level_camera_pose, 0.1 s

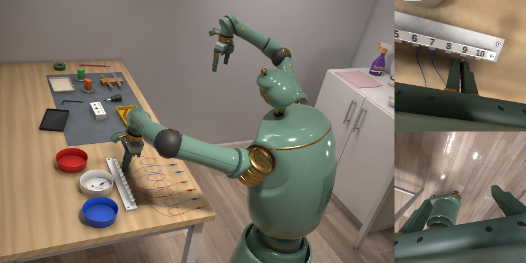R 248 856 1944, 0 100 0, 50 0 87, 110. L -111 1090 1396, -16 99 -7, -40 0 92, 5. Camera 1912, 9 54 84, 99 -16 0
R562714736500600500550500587110 L472773599484599493460500592005

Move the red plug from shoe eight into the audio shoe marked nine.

L472772599484598493460500592000
